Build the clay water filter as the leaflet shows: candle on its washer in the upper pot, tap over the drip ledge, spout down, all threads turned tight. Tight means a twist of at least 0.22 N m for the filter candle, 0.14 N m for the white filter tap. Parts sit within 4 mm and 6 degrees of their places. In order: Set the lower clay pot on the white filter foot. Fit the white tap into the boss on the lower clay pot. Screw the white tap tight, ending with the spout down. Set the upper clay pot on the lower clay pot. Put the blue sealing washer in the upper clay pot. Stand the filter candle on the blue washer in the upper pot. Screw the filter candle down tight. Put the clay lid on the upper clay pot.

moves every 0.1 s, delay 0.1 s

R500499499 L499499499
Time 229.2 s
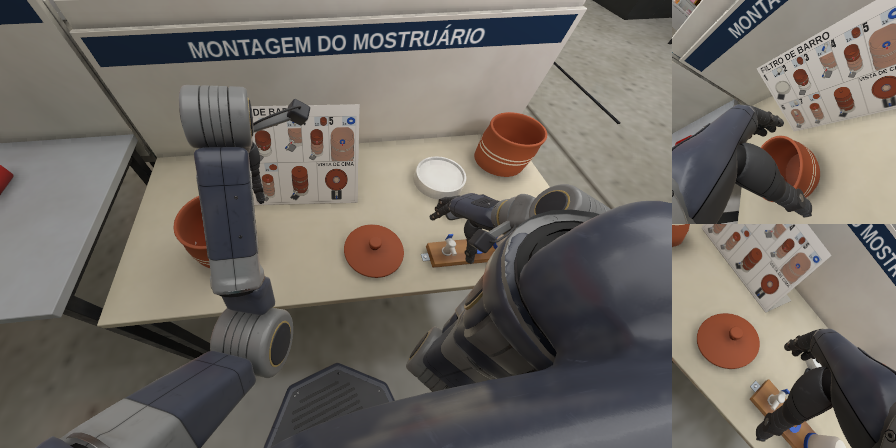C557 R560624329500600500459500591096t515488623i521606624m504606625r487607622l472604602e544630268 L457598347500600500542500409096t515512623i521394624m504394625r487393622l472396602e469605273 E476556

E510499
E535497
L500500498 E565495
E584493
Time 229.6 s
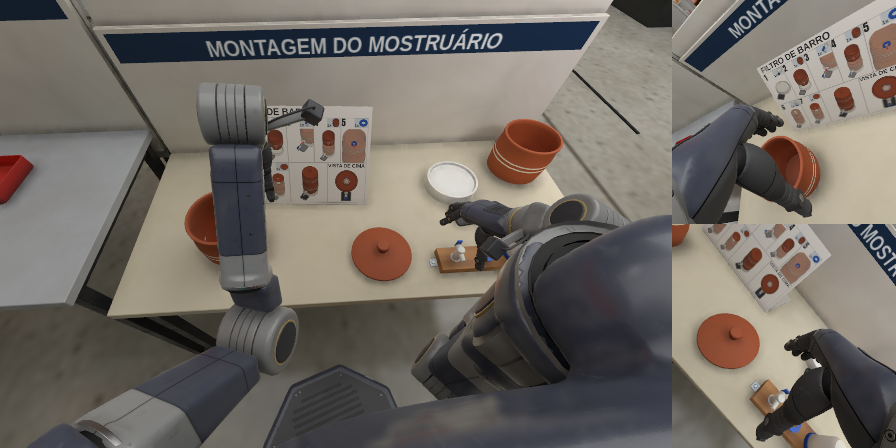C556 R568624324500600500466500594096t515488623i521606624m504606625r487607622l472604602e546630265 L467598350500600500534500406096t515512623i521394624m504394625r487393622l472396602e472605275 E480556

E582494
E558496
hold
hold
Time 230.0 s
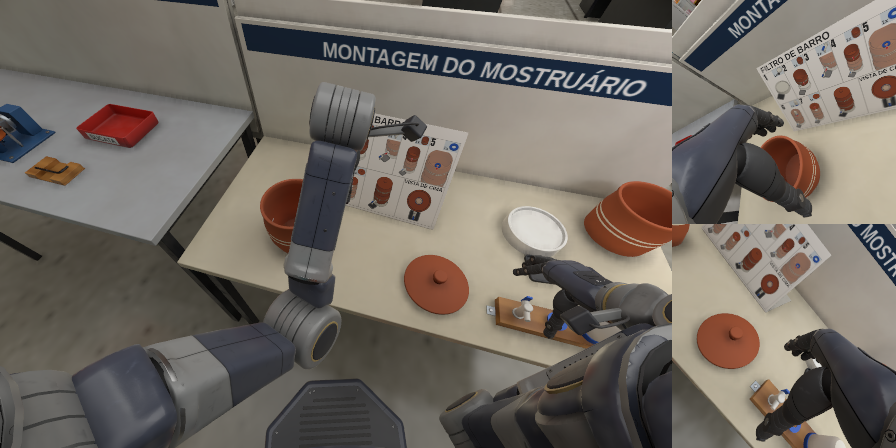C555 R593625297500600500497500600096t515488623i521606624m504606625r487607622l472604602e554631248 L505598354500600500503500400096t515512623i521394624m504394625r487393622l472396602e487606281 E499554

hold
hold
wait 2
R498504511501496501500
R499509526503490502500
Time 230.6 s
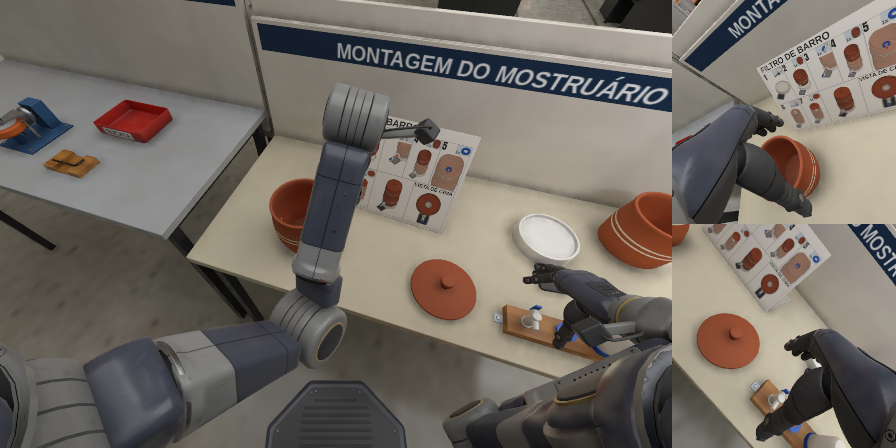C555 R594625295500600500500500600096t515488623i521606624m504606625r487607622l472604602e554631246 L508598353500600500500500400096t515512623i521394624m504394625r487393622l472396602e488606281 E500554

R503511543505482504500
R508511555507475505500
R515509557508469504500
R522505553509465502500 L499499499
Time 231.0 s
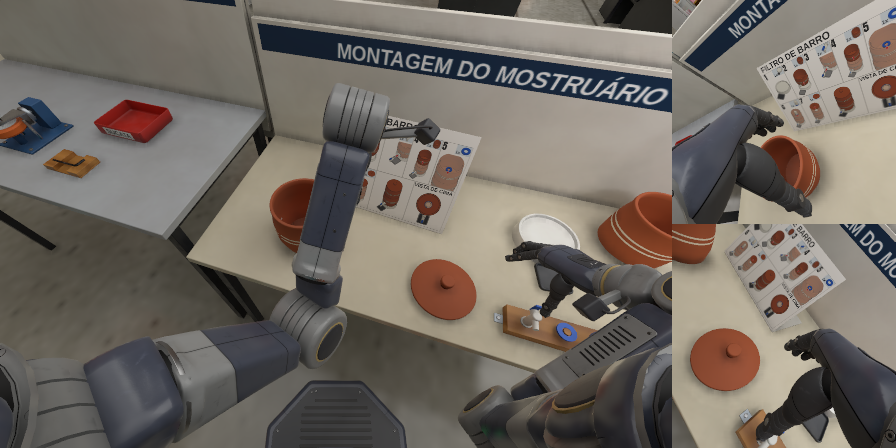C555 R596629313493600505474493596096t515488623i521606624m504606625r487607622l472604602e564629252 L508598354500600500500500400096t515512623i521394624m504394625r487393622l472396602e488606282 E500554

R526506542508464500500
R528511529506463497500
R527521518505463495500
R523539504502464493500
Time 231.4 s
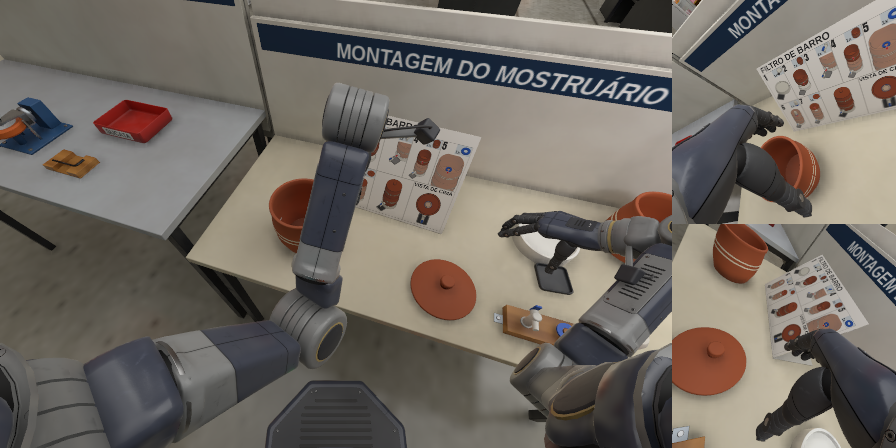C555 R607634332488599510428485567096t515488623i521606624m504606625r487607622l472604602e585619265 L508598353500600500500500400096t515512623i521394624m504394625r487393622l472396602e488606281 E500554

R519553489499468491500
R514554474497474491500
R509545467496481493500
R506530468497488495500
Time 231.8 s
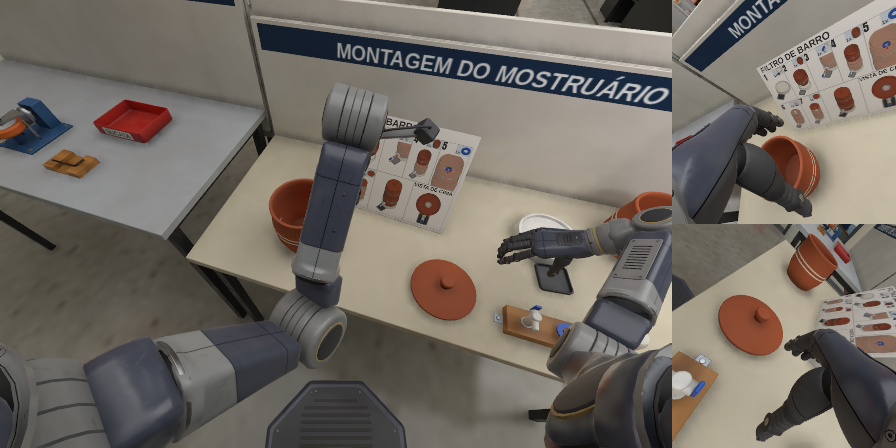C555 R616655329495600504403495526096t515488623i521606624m504606625r487607622l472604602e594612269 L507598353500600500500500400096t515512623i521394624m504394625r487393622l472396602e487606281 E500554

R504516475498493497500
R501506487
hold
hold
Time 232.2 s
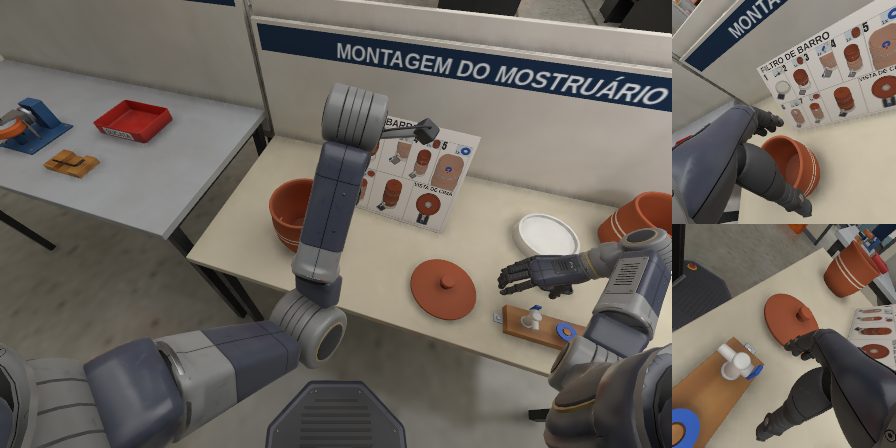C555 R618664319500600500401500513096t515488623i521606624m504606625r487607622l472604602e593614265 L507598353500600500500500400096t515512623i521394624m504394625r487393622l472396602e488606281 E500554

hold
hold
hold
R499498499
R499497499500500499500
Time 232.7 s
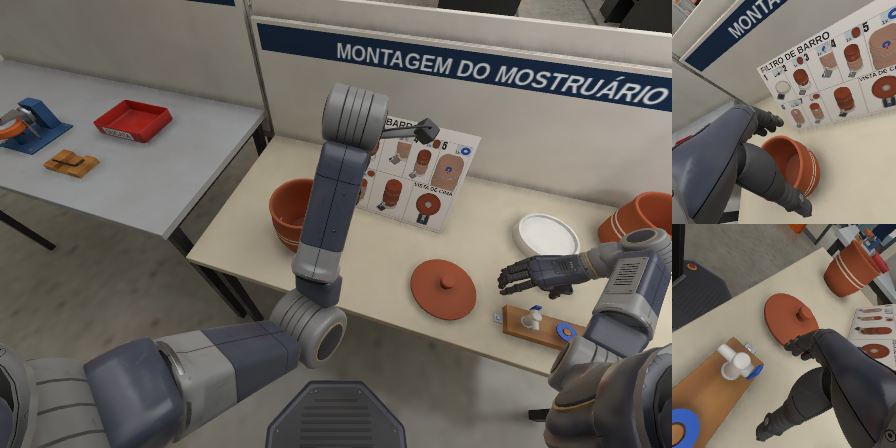C555 R618664319500600500401500513096t515488623i521606624m504606625r487607622l472604602e593614265 L507598353500600500500500400096t515512623i521394624m504394625r487393622l472396602e488606281 E500554

hold
hold
hold
B505496499
B514487496
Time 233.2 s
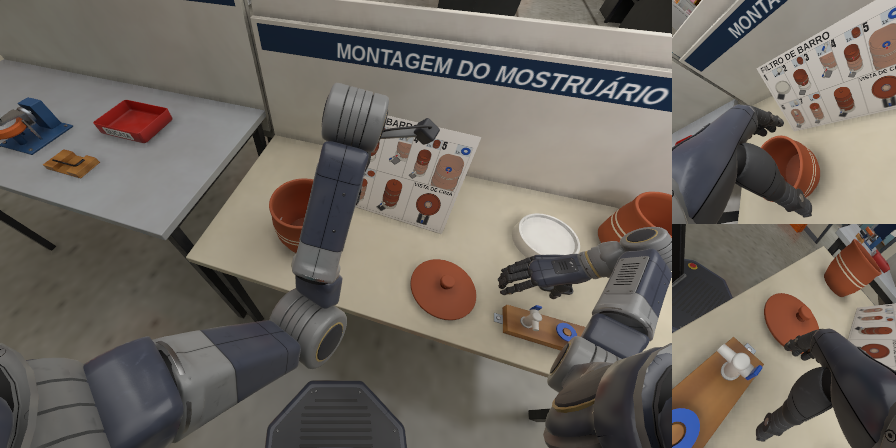C555 R618663319501600500401501513096t515488623i521606624m504606625r487607622l472604602e593614265 L507598353500600500500500400096t515512623i521394624m504394625r487393622l472396602e488606281 E500554

B525477493
B534469491
R503503502 B540465490
B542463490
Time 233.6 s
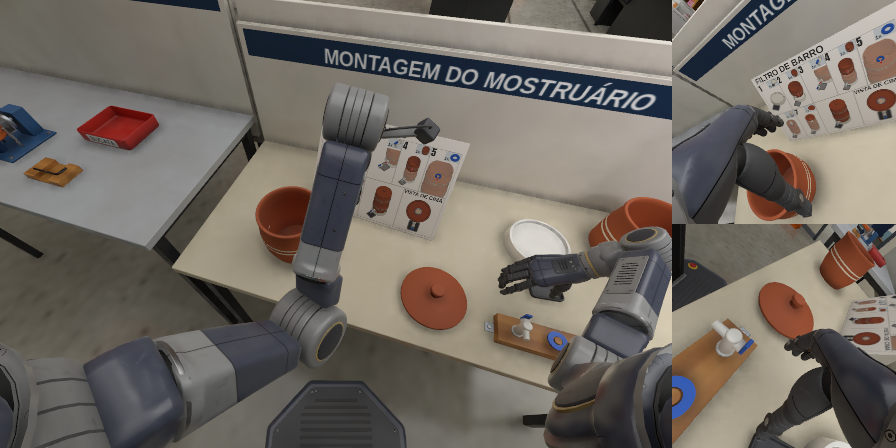C555 R619663320501600500401501513096t515488623i521606624m504606625r487607622l472604602e595614266 L508598354500600500500500400096t515512623i521394624m504394625r487393622l472396602e489606283 E500554

B539465490
B532471491
R497497496 B523479493
B513489497
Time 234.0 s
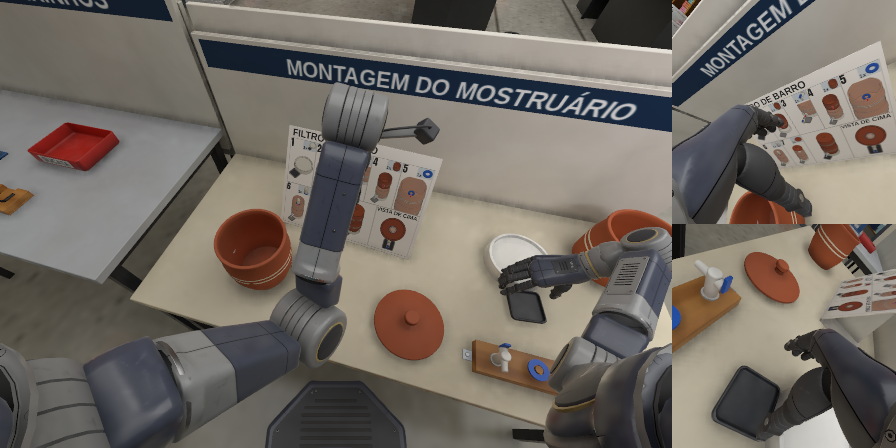C555 R618664318500600500401500513096t515488623i521606624m504606625r487607622l472604602e592614263 L507599353500600499500499400096t515512623i521394624m504394625r487393622l472396602e486606280 E500554

hold
hold
hold
hold
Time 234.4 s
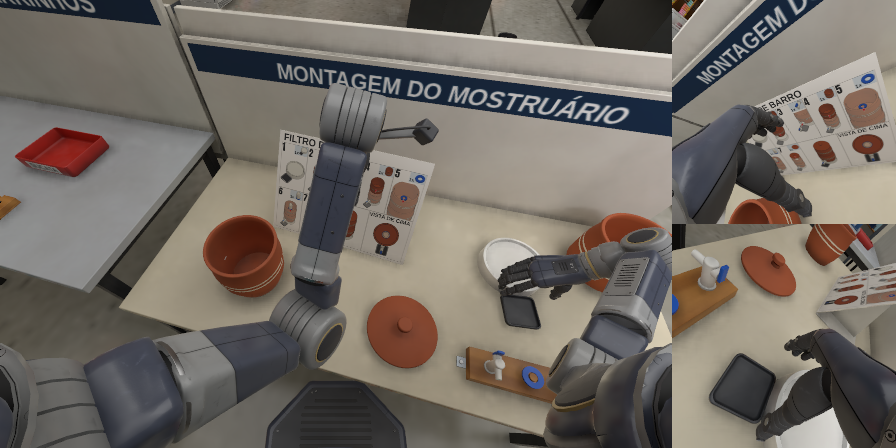C555 R618663318501600500401501513096t515488623i521606624m504606625r487607622l472604602e593615264 L507598353500600500500500400096t515512623i521394624m504394625r487393622l472396602e487606281 E500554

hold
hold
hold
hold
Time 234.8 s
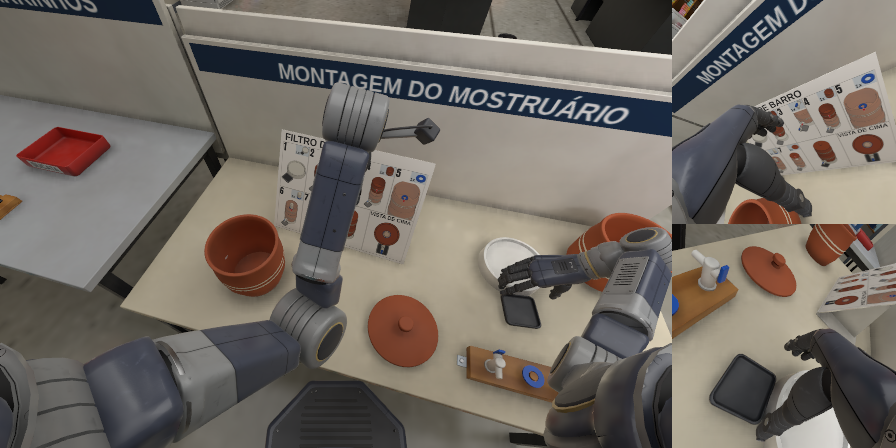C555 R618664319500600500401500513096t515488623i521606624m504606625r487607622l472604602e593614265 L508598353500600500500500400096t515512623i521394624m504394625r487393622l472396602e487606281 E500554

hold
hold
R500505491
R501510482
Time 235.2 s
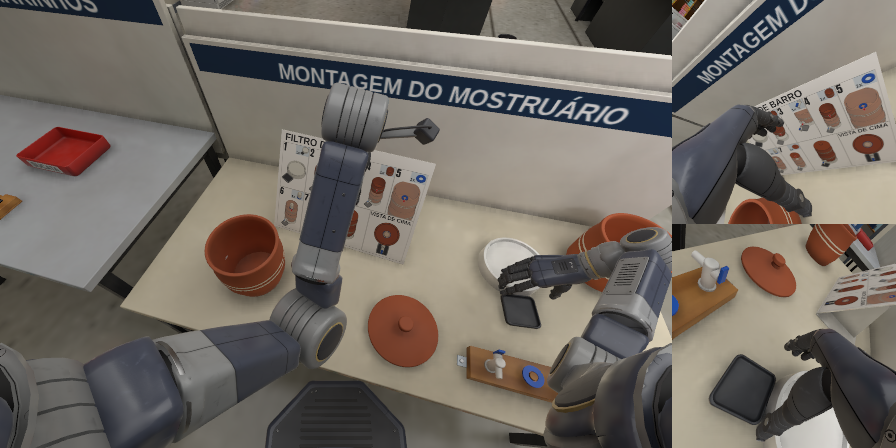C555 R618663319501600500401501513096t515488623i521606624m504606625r487607622l472604602e593614265 L508598353500600500500500400096t515512623i521394624m504394625r487393622l472396602e488606281 E500554

R501514479
R501516481
R500518488
R500518496
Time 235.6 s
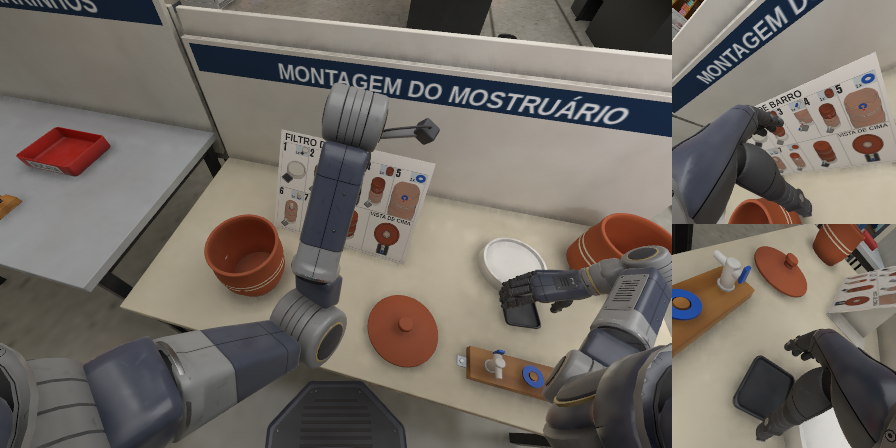C555 R619670311500600500401500513096t515488623i521606624m504606625r487607622l472604602e591617260 L507598353500600500500500400096t515512623i521394624m504394625r487393622l472396602e488606281 E500554

R499518499
R499515500500500500500
R499508499
R499502499
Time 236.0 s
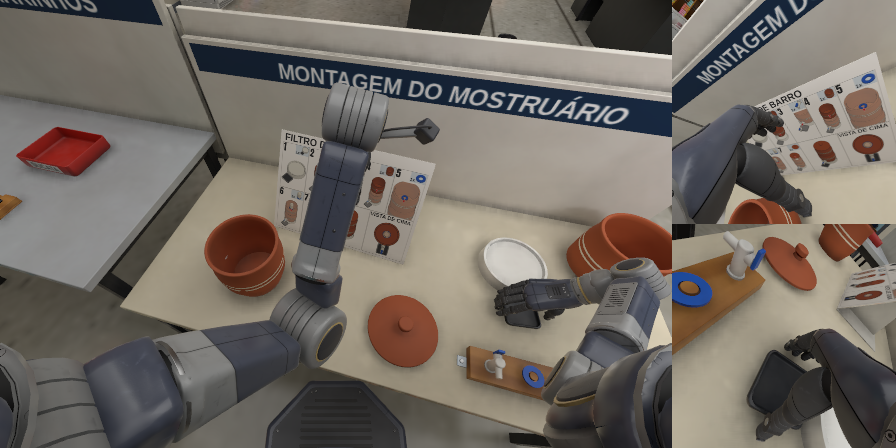C555 R619678310500600500401500514096t515488623i521606624m504606625r487607622l472604602e591617260 L507598353500600500500500400096t515512623i521394624m504394625r487393622l472396602e488606281 E500554

hold
Rt500504501i500496501m500496500r500496500l500497502
Rt500512501i500488501m500488500r500488500l500491505
Rt500511501i500488501m500488500r500488500
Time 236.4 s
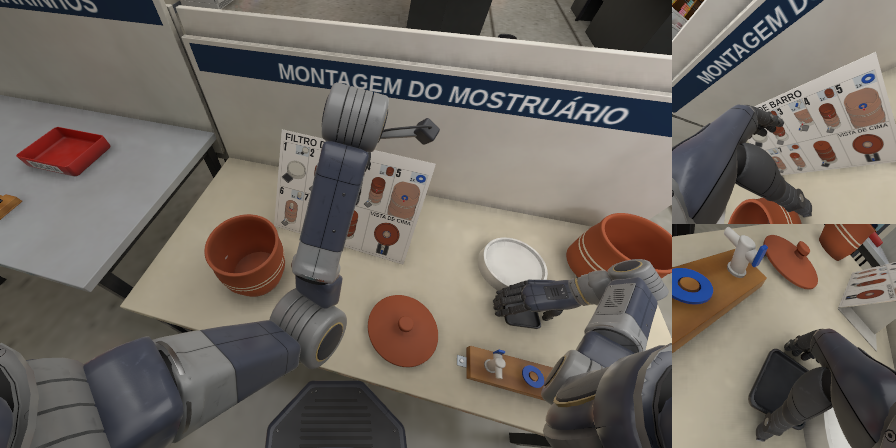C555 R619678310500600500401500514096t515489623i521605625m504606625r487606622l472604602e591617261 L508598353500600500500500400096t515512623i521394624m504394625r487393622l472396602e488606281 E500554

Rt500512500i500489500m500487500r500488500l501491504
Rt500502500i500501500m500501500r500497500l501497501
Rt500508502i500499501m500502501
Rt500513502i500495501m500502500r500498500
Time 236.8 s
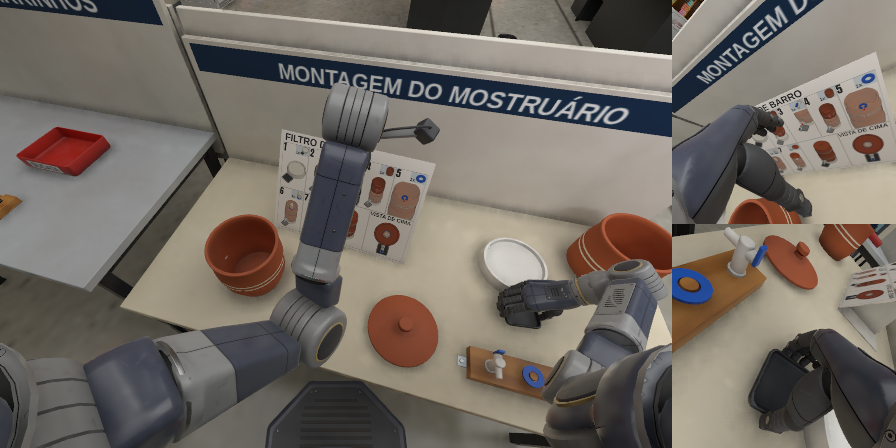C555 R619678310500600500401500513082t515498624i521594625m504595625r488594622l472593608e591617260 L508598353500600500500500400096t515512623i521394624m504394625r487393622l472396602e488606281 E500554

Rt500515501i500493501m500500501r500498500
Ri500491501m500497500l500499501
Rm500496500
Rt499513501r500496500
Rm500497500
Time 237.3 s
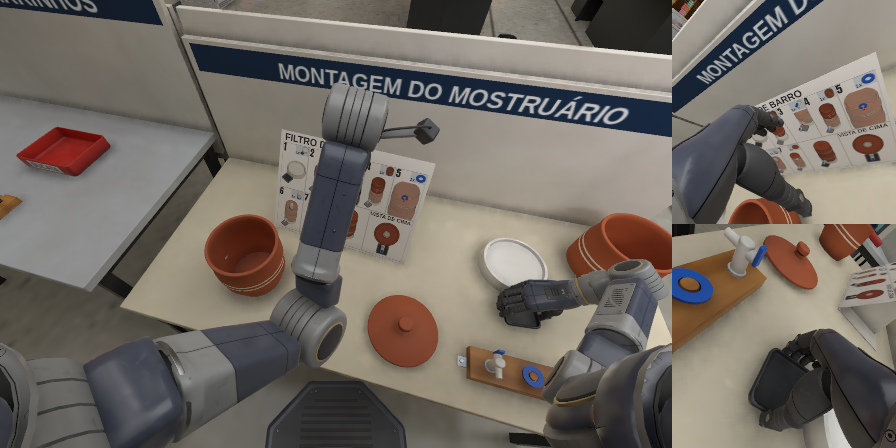C555 R619678310500600500401500514080t516500625i521595626m504596625r487596621l473593608e591617261 L508598353500600500500500400096t515512623i521394624m504394625r487393622l472396602e488606281 E500554

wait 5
R500500500
hold
hold
hold
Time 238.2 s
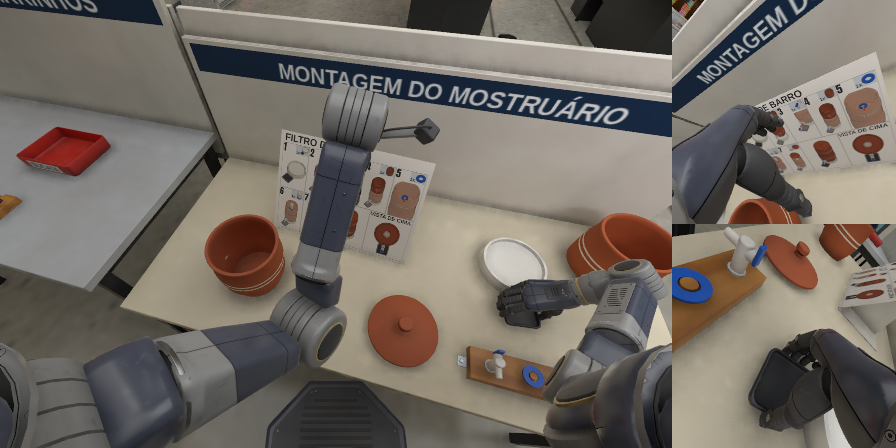C555 R619678310500600500401500513081t515500625i521595626m504596625r487595621l473593608e591617261 L508598353500600500500500400096t515512623i521394624m504394625r487393622l472396602e488606281 E500554

R497500499500503500500
R494500500500505500500
R490500501500507500500
R488500501500508500500
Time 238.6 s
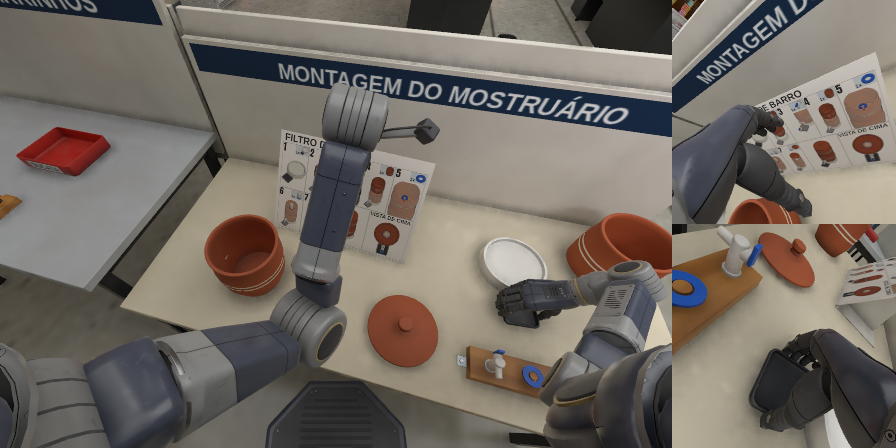C555 R618678310500600500402500518080t514499625i521594626m504595625r487595621l473593608e590618260 L508598353500600500500500400096t515512623i521394624m504394625r487393622l472396602e488606281 E500554

R488500502500509500500
R488500502500509500500
R490500501500507500500t502514501i499493501m500499501
R493500501500506500500t502511501i499495500m500499500
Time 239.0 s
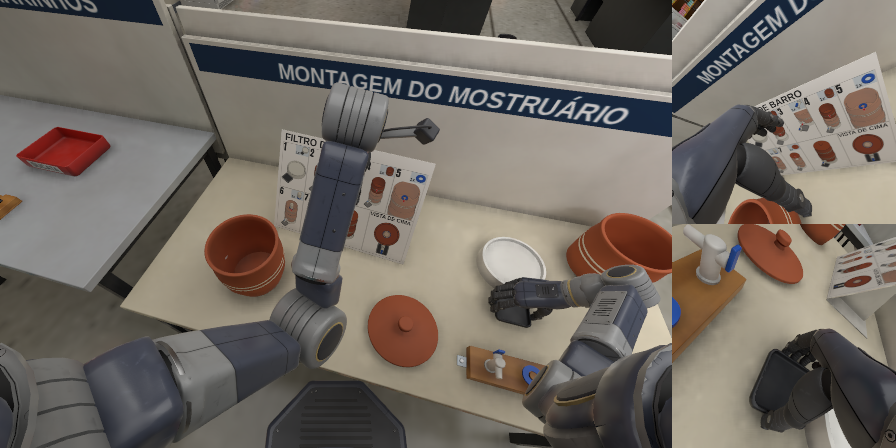C555 R613678312500600500405500530080t513499625i521594626m504595625r487595621l473593608e585621258 L507598353500600500500500400096t515512623i521394624m504394625r487393622l472396602e488606281 E500554

Rt501504500i500498500r500499500
Rt500499500i500501500m500501500r500501500l500501500
Rt500498500i500502500m500502500r500502500l500502499
Rt500497500i500502500m500504500r500504500l500503499
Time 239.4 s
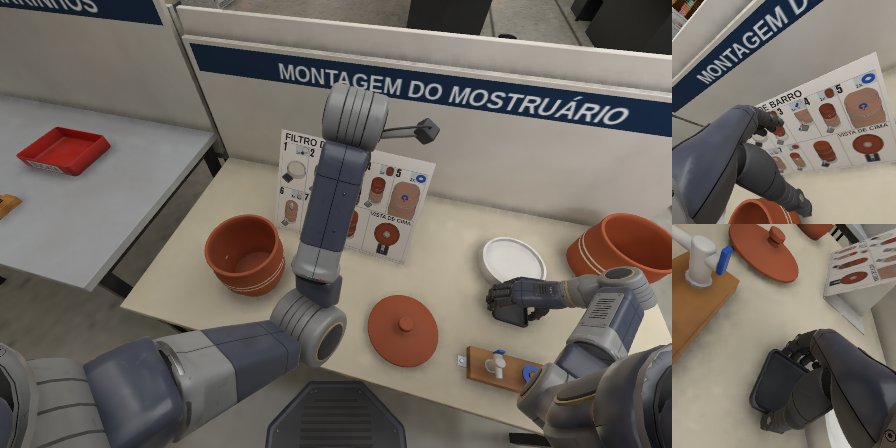C555 R612678312500600500406500534083t513497624i521595626m504596625r487596621l472594608e583622257 L508598353500600500500500400096t515512623i521394624m504394625r487393622l472396602e488606281 E500554

Rt500497500i500502501m500505500r500505500l500505498
Rt501492499i500508499m500511500r500510500l499512494
Ri500508499m500511500
Rm500511500r500505500
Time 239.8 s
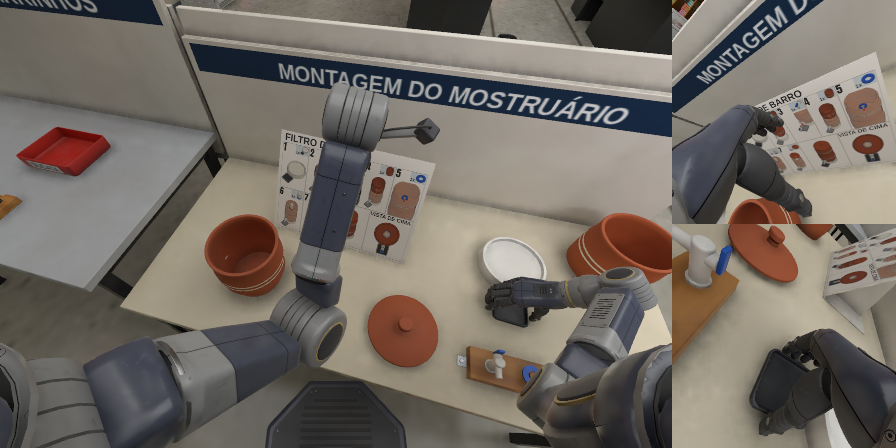C555 R612678312500600500406500534096t514491624i521601626m504603625r487604621l472600604e583622257 L508598353500600500500500400096t515512623i521394624m504394625r487393622l472396602e488606281 E500554

Rt501498500
Rm499503500
Ri500502499
Rm499499500
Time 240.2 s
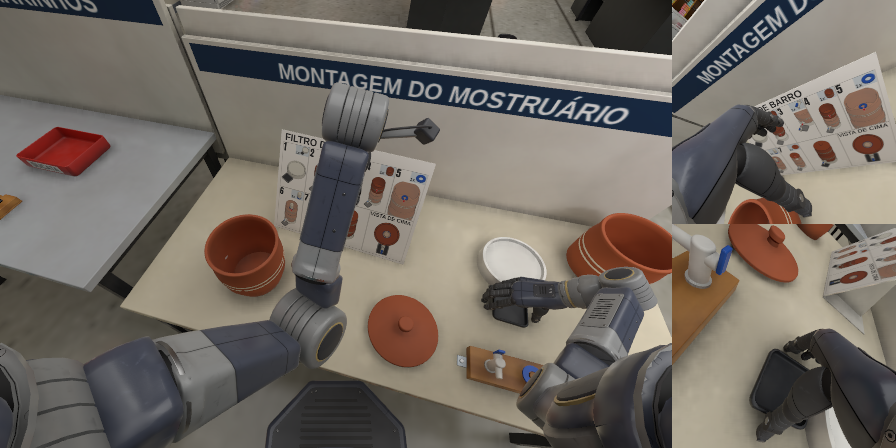C555 R612679312500600500406500534096t515488623i521603625m504611625r487607621l472604603e583622257 L508598353500600500500500400096t515512623i521394624m504394625r487393622l472396602e488606281 E500554

Rm500498500
R499499499m500496500
hold
R499499499m500497500
R499497499 L499498499t500496501i500504501m500504500r500504500l500503502
R499487499 L497493502500501499500t500489501i500512501m500512500r500512500l500509505
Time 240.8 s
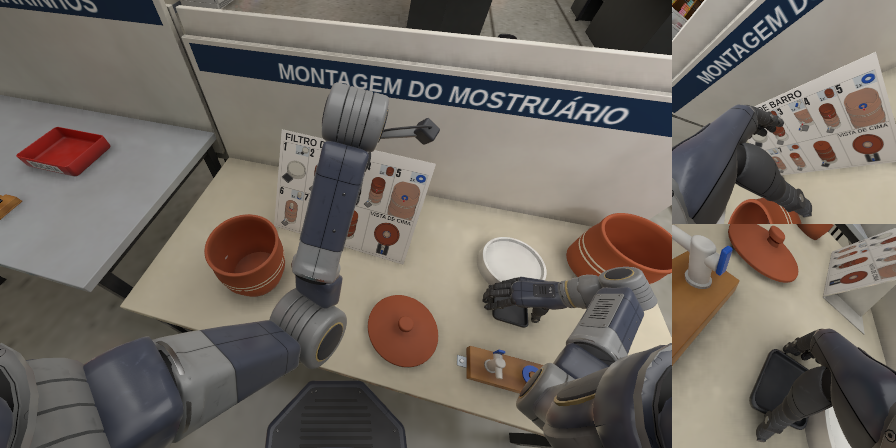C555 R612678312500600500406500534096t515488623i521601626m504607625r487607621l472604603e583622257 L508598353500600500500500400096t515512623i521394624m504394625r487393622l472396602e488606281 E500554

R499478499 L495488505i500512501m500512500r500512500
R499483499 L495491503t500487500i500512500m500512500r500512500l501509504e493496512
L498496500t500488500i500511500m500512500r500512500l501509503e484502514
Lt500487500i500511500m500512500r500512500l501509502e481503514
